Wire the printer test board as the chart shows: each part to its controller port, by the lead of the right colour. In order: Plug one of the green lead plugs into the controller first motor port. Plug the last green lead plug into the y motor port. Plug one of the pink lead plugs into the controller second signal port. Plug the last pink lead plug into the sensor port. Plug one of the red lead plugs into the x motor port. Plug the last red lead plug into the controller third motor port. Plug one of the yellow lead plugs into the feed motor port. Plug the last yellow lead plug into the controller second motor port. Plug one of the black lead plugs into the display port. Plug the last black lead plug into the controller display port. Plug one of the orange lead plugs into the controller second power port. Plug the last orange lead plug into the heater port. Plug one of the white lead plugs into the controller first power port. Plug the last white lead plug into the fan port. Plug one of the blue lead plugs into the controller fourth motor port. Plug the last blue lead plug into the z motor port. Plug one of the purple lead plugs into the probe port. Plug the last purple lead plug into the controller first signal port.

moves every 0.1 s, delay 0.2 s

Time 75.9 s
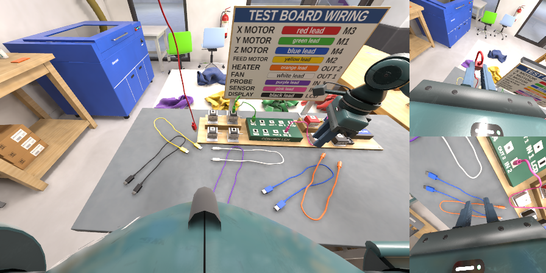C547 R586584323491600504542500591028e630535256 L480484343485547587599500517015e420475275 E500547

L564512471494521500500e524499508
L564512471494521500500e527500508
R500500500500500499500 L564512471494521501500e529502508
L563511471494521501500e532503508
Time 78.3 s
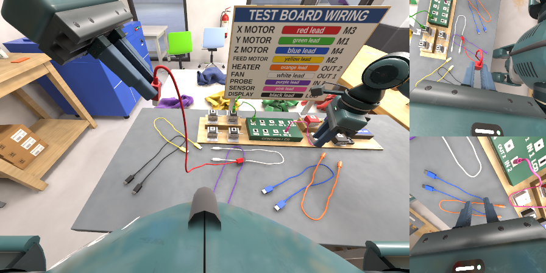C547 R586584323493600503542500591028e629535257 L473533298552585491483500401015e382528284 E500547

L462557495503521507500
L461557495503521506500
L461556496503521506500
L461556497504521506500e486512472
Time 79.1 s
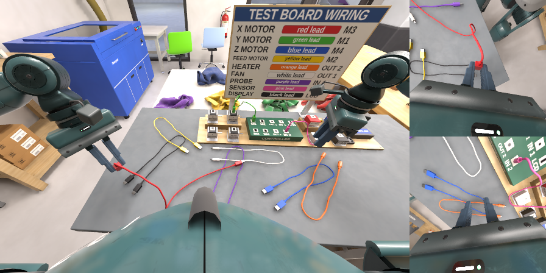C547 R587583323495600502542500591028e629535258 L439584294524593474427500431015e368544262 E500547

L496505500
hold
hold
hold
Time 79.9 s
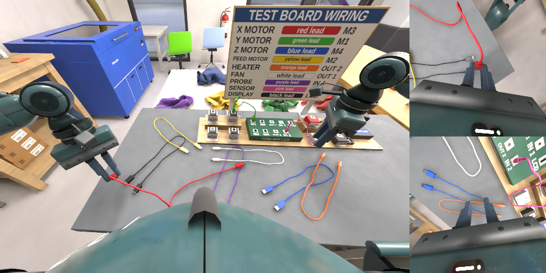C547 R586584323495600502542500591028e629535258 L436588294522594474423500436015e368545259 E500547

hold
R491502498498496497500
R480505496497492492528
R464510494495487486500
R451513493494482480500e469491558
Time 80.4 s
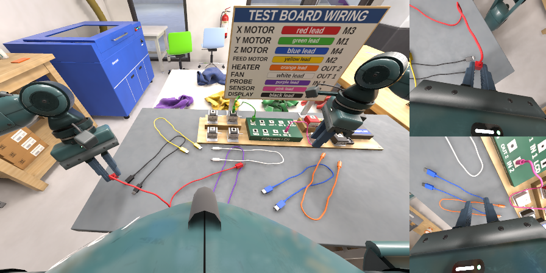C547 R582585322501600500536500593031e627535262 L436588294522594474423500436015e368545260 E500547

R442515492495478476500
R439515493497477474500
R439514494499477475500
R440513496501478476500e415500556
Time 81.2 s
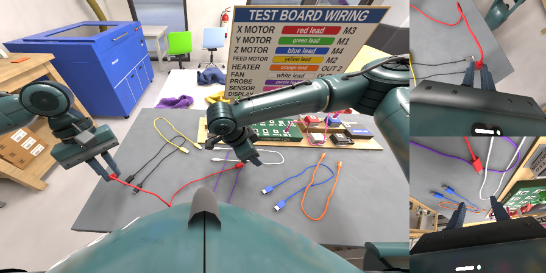C547 R533597317564574517474500597056e569530310 L436588294522594474423500436015e368545260 E500547

R490508500502493494500e475497501
R497504500e492499500
Re501500500
R500500500500500501500
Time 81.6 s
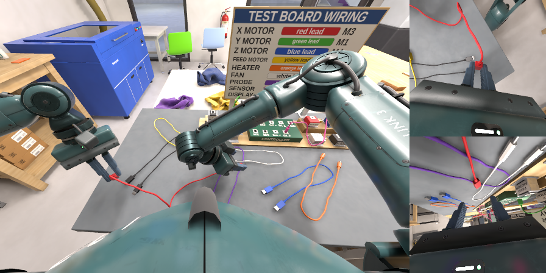C547 R527601317570565528463500593056e554531311 L436588294522594474423500436015e368545260 E500547

R500501500500500501472
R501505501e496495499
R503511503500499500500e493492499
R504519504e489493499
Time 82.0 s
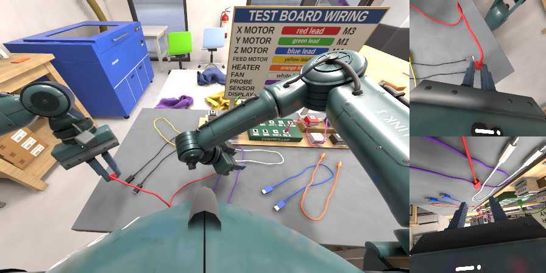C547 R527603317570566528463500593036e554529311 L436588294522594474423500436015e368545260 E500547

R505526505500498500500e488498499
R504523504
R501515502500499501472
R500508500500499501500
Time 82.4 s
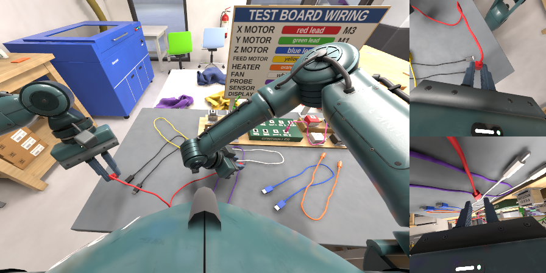C547 R529611319570565530461500592028e550529311 L436588294522594474423500436015e368545260 E500547

hold
hold
hold
hold
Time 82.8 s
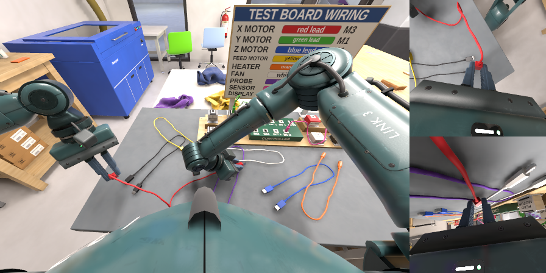C547 R529613319569566530460500592018e550530311 L436587294522594474423500436015e368545260 E500547

R502496498
R506492496
R514492492
R520496488
R521501487
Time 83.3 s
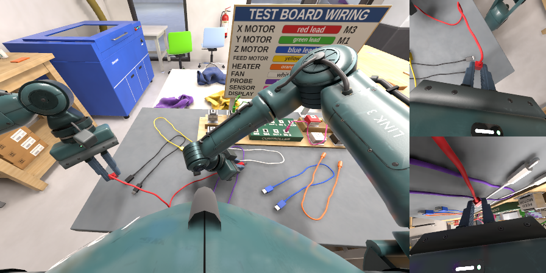C547 R531611318569566530460500592018e553528311 L436587294522594474423500436015e368545260 E500547

R518505489
R511507493
R505506497500500500514
R502503499
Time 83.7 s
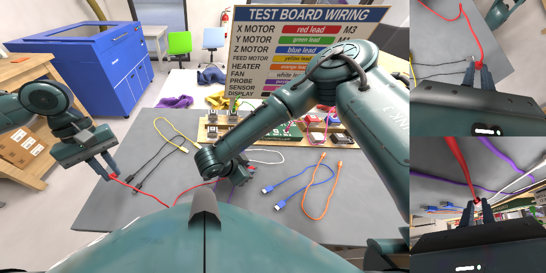C547 R539612313569566530460500592018e558528311 L436587294522594474423500436015e368545260 E500547

hold
hold
R500501500
hold
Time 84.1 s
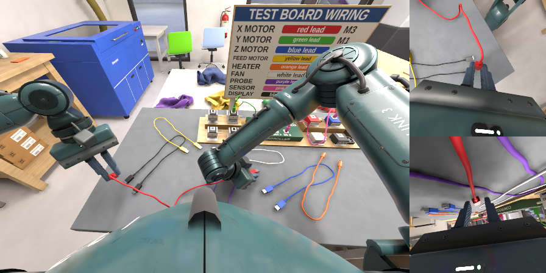C547 R540613313569566530460500591032e558528311 L436587294522594474423500436015e368545260 E500547

R500502500
hold
hold
hold
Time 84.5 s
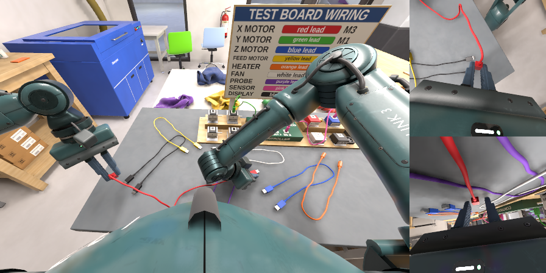C547 R540614313569566530460500592032e558529311 L436587294522594474423500436015e368545260 E500547

R500501498500505499500
R501502496500508499468
R501502497500506500500
hold
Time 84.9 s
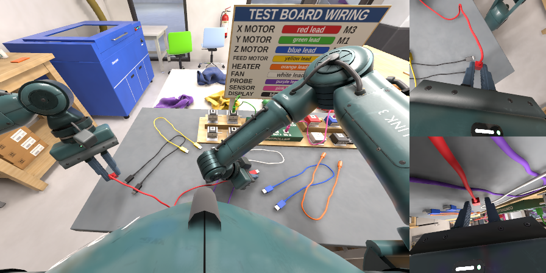C547 R540614312571565526465500594027e558530311 L436587294522594474423500436015e368545260 E500547

hold
hold
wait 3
R501494502498501503500 L508497505499498500500
R502487505497502507500 L517493511498496499500
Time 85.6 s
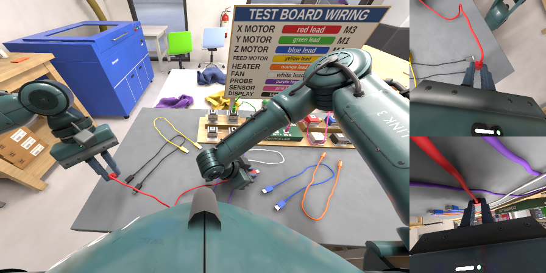C547 R540614312571566525467500595015e558530311 L436587294522594474423500436015e368545260 E500547

R502476508496503513500 L532488520497493498500
R503466510494505518500e548468486 L544484528496490496500e524503545
R503460512494505521500 L552481533495488495500
R503459513494506522500 L554481534496488494500
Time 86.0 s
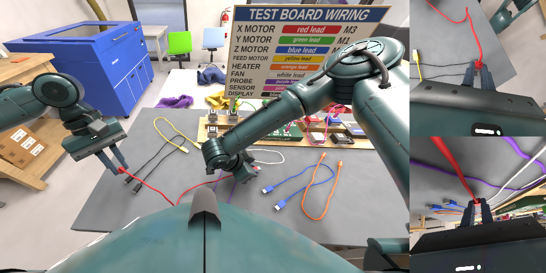C547 R541606314562576519471500596015e573520308 L446584301526593472429499430015e375547274 E500547

R503458514494506522500 L554481534496488494500
R504459514495506522500 L554480535496487494500
R508462516496506522500 L554480535497487493500e538495533
R514466519496506523500 L553481537497487493500e537493528
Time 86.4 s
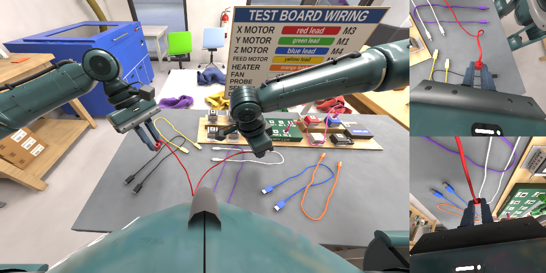C547 R543588320534594507479501598015e596514296 L469576316538588472442499418015e391548293 E500547

R518472522496506523500 L548486541497488493500e537494524
R519479526497506523500 L541491547498488493500
R514494531497505522500 L531497555498487493500
R509507536498505522500e510518495 L523501562499487493500
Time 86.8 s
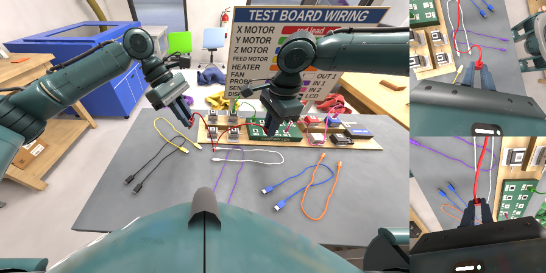C547 R549574329500600499488501599015e611518284 L492568333552582475458499409015e408545304 E500547

R505516539499506522500e504520502 L519505565499487493500
R503519540499507523500e501523505 L518507564499487493500
R501523536499506523500 L515512555500487493500
R499525531501506522500 L510519544500487494500
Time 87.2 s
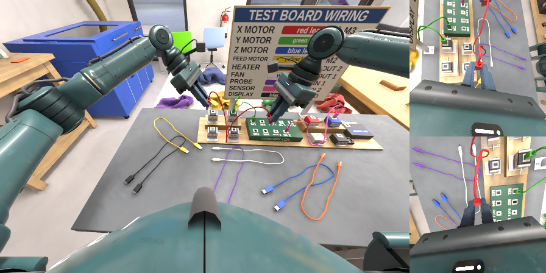C547 R553578347462592498497501600015e614527284 L504569362565574484478499403015e427545310 E500547

R498529522501505519500 L504527530500489494500
R497531513501504515500 L500532518501492495500
R497527506501503509500 L498529509501495497500
R498520503500501504500 L498521504
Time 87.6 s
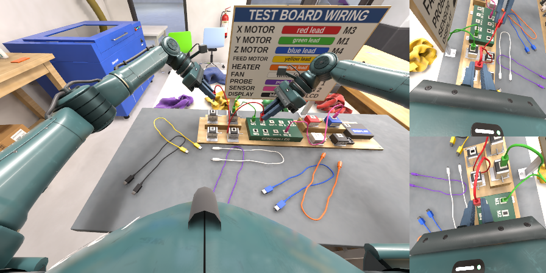C547 R553590357437577502504501600015e613539285 L507579376573568495493499400015e435549311 E500547

R499512500 L499512501
R499506500 L500506500
R500503500 L500503500
R500502500 L500502500
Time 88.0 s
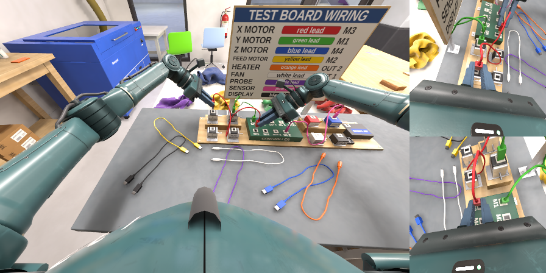C547 R552596358434575502505501600015e613543286 L506585377574567496495500400015e436553310 E500547

R500502500 L500502500
hold
hold
hold
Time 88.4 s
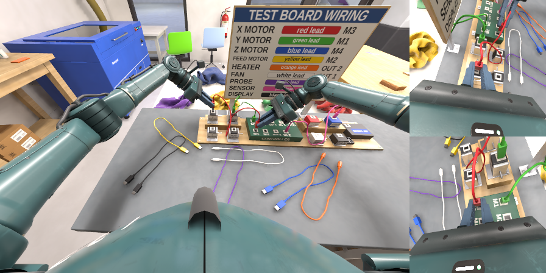C547 R552597358434575502504501600015e613543286 L507586377574567496495500400015e436553310 E500547

hold
R500501500 L500501500
R501503500 L500503500
R502506500 L501506499
R502508500 L501508500
R501510500 L500510500
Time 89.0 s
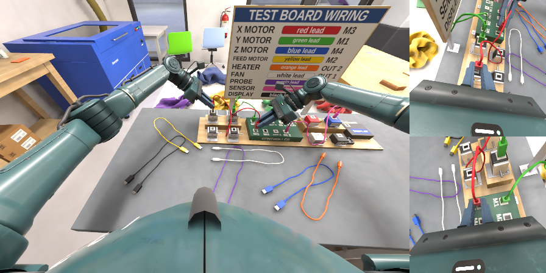C547 R553599358434575502504501600015e613544286 L507588377574567496495500400015e436554310 E500547

R500512500 L500512500500499500500
R500515500500500500500 L500515500
R500518500 L500519500
R500520500 L500520499
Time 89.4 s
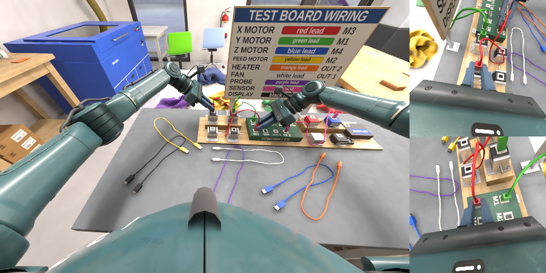C547 R553602359433574503505500600015e613546287 L507591377575566498496501400015e436556310 E500547

R500518500 L500521499
R500519500 L501522500
R500520500
hold
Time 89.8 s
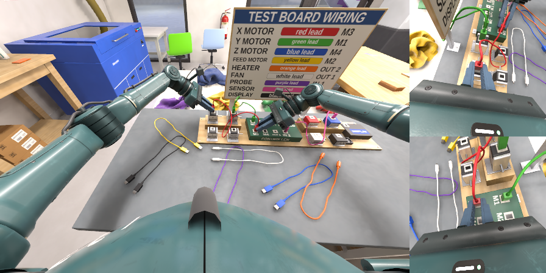C547 R554603359432574504505499600015e613547288 L507592378576565498496502400015e437557311 E500547

hold
R500514499 L500514500
R501510499498500497513 L500510501498501503513
R501508498
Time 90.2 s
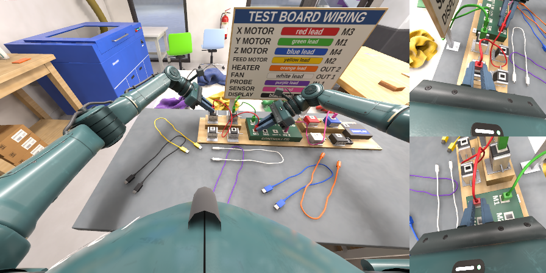C547 R553603359432574504505499600015e613547287 L507592378576565498496502400015e437557311 E500547

R500506499
hold
R500498500 L499505496
R505490500499500500500 L495498497498500502500
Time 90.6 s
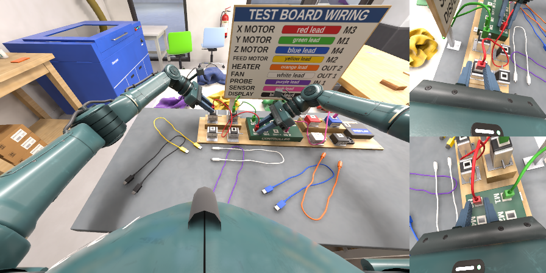C547 R553604357434575503504500600028e613547286 L507593378575566498496501400027e438556310 E500547

R510479499 L490488498497500502500
R513467499 L485470502
R514459500e506481495 L484460502500499501500
R512458499499500499500 L485459499500493505500
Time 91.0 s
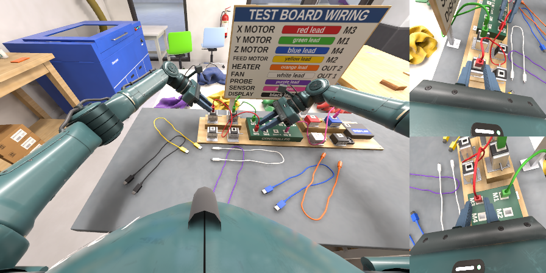C547 R557596357434575502505501600028e614544284 L503587378574567496496498400028e435553310 E500547

R508462496499500498500 L487463495500486510500
R505475491500500497500 L488476487499479515500e463480494
R504488487500500496500 L487489479497474518500e466479493
R503496484500500496500 L485497473495471518500e474477494
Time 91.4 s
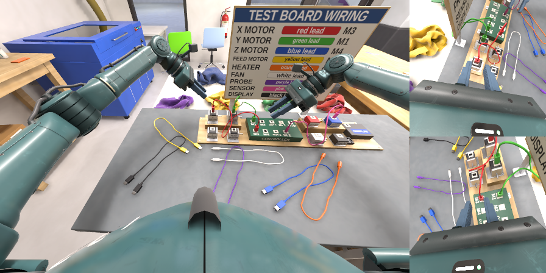C547 R561580355436577502505502600028e617537281 L497572375562578509516499401028e422545309 E500547

R503499483500500496500 L485500470493470518500
R504499482499500496500 L484501467490470518500
R504499482499499496500 L484500466488470517500
R504500483500499496500 L484500465486470515500
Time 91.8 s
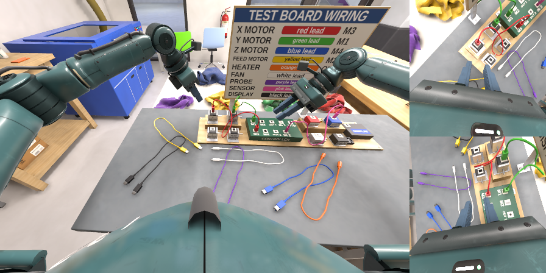C547 R563579348441581502505502600028e621535276 L490571362531593521557500418028e414536307 E500547

R503500483500500496500 L485500464485470514500
R503499482499500496500 L486500463483469512500e509488502
R504500482499500496500 L485501464482469510500e506491501
R505500483500500496500e506496487 L482507471480470508500e502501501
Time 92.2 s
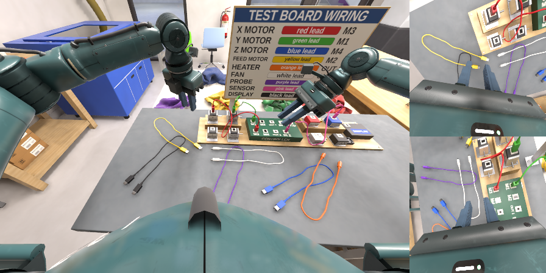C547 R564579340446584501505502600028e624535270 L483571347502600508588502452028e416530307 E500547

R506500484500500496500 L480513478479470506500e497502499
R508501486500499496500 L477518484479469503500e490503497
R511503487499499496500 L476520489480469501500e484511495
R513503488499500496500 L476521490480469499500e481517494
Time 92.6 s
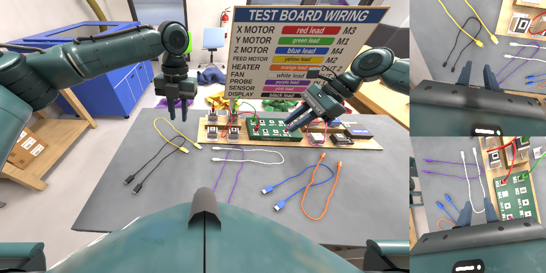C547 R567579333451587501505501600028e627534264 L474576336496597477600503496028e414529307 E500547

R514504488500500496500 L477522491481469497500
R514504488500500496500 L479520492482470494500
R513503488499500496500 L480519493483471492500
R511503491499500497500 L483516494486475492500
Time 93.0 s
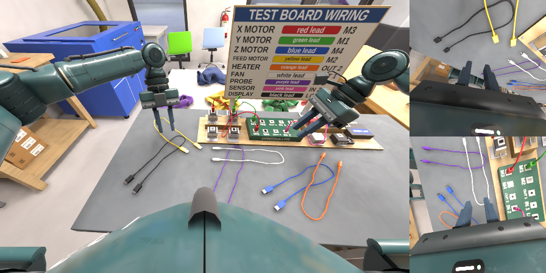C547 R574580327458591501505502600028e629534259 L463586332522584451589503546028e404538303 E500547

R508502493500499498500 L488512497490482494500
R505502496 L494506499495490496500
R502501499500500499500
hold
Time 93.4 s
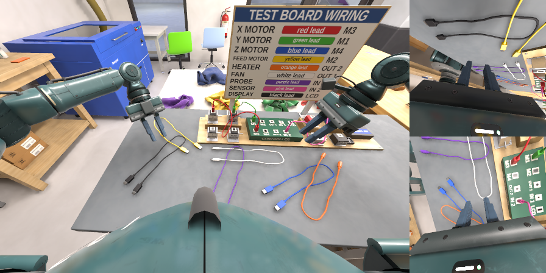C547 R577581324460592500504502600028e630535256 L458590331540575448577504564028e396545297 E500547

hold
hold
B499496500
B497490499
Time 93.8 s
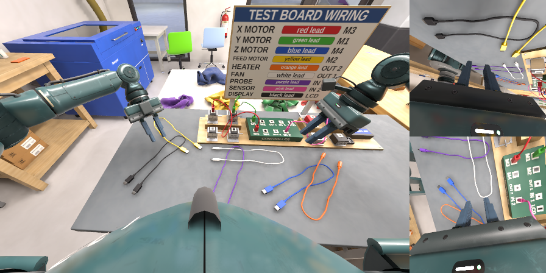C547 R577581324461592500505502600028e630535256 L458590331540575448576503564028e396545297 E500547

B495483499
L501500499 B494476499
B492471499
B491469499
